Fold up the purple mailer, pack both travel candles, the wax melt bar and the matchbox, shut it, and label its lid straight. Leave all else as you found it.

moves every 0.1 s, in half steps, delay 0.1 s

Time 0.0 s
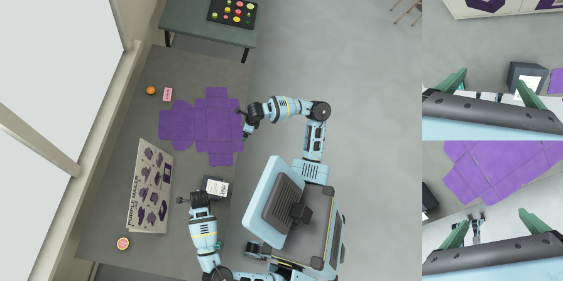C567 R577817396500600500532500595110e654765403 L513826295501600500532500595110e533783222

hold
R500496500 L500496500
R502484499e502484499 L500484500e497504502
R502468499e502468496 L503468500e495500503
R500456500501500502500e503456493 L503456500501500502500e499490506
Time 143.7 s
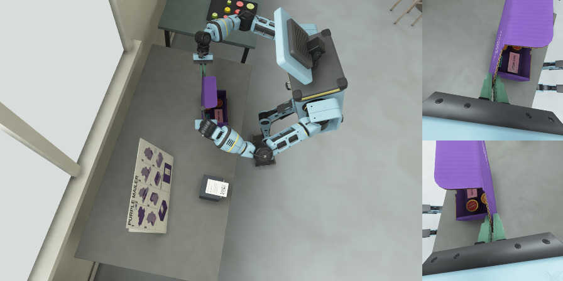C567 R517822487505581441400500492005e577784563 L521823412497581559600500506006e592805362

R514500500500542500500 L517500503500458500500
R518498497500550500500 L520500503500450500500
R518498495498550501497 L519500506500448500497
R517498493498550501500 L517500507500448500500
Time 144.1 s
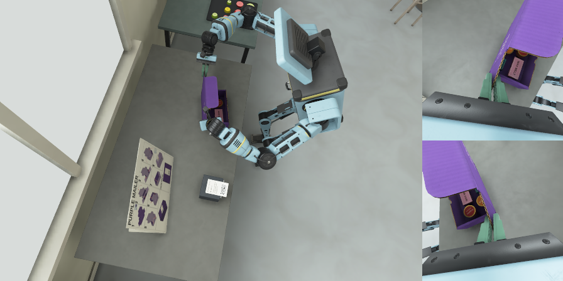C567 R519823488489581443402500520006e581782571 L524823412481581555594500533007e599810355

R516498491500552500500e511474516 L516500509500446500500
R514500492499552498505e507474510 L516500509500446500505
R515500490499550498500e500480500 L514500510500448500500
R514500488500550497500e491480484 L512500514500448500500
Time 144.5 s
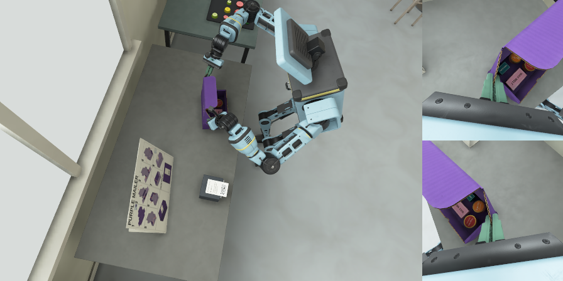C567 R523823486467581451417500555005e585778576 L527823414460581544574500567005e604815351

R513498484500550497497 L511498516500448500497
R511498480500552500500 L510500518500448500500
R509504481500552500500 L511504519502448499500
R504500485500552500504 L506500515500446500504
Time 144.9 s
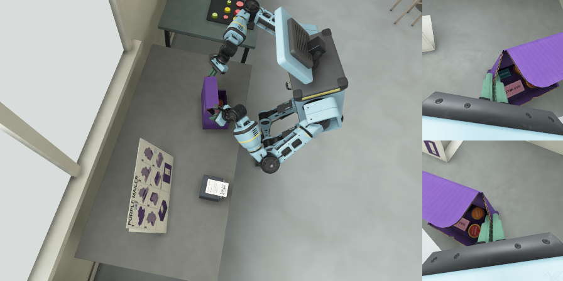C567 R525822483452581467443500582003e582775571 L530823418447581526544500590003e603816353

R504500485499552498500e472490446 L504500517500446500500
R505500482499552498500e473488444 L504498519500448500500
R503500480499548498500e474492438 L504498519500452500500
R502498486499530498500 L502498513500470500500
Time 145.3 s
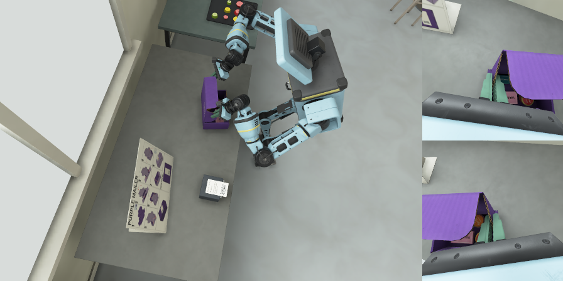C567 R526822479443581488478499598005e576773560 L531823421441581502505500600005e597818363

R502500496500506500507 L502500503502494499507
R501498509500474500500 L501498492502526499500
R497494517500448500504 L497496482500552500504
R482480513499438498500 L481480484500562500500
